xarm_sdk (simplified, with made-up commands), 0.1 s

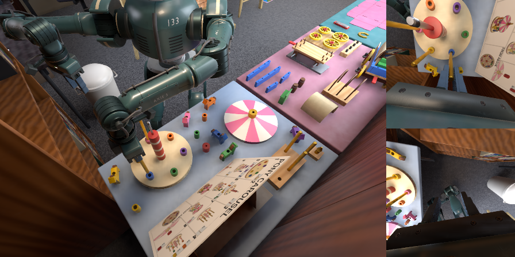R 321 -277 248, 0 0 -100, -42 -91 0, 49. L 563 -9 210, 0 -1 -100, 80 60 0, 11. Base. Camera 813 202 750, -55 -7 -83, -8 100 -3
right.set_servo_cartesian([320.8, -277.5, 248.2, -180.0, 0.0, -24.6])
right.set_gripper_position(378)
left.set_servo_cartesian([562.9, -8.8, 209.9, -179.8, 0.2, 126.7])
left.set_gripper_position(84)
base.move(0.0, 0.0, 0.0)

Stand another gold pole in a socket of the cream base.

right.set_servo_cartesian([320.5, -277.3, 248.6, -180.0, 0.0, -24.6])
left.set_servo_cartesian([563.4, -8.0, 203.3, -179.9, 0.3, 126.7])
left.set_gripper_position(0)
base.move(-0.2, 0.0, 0.0)
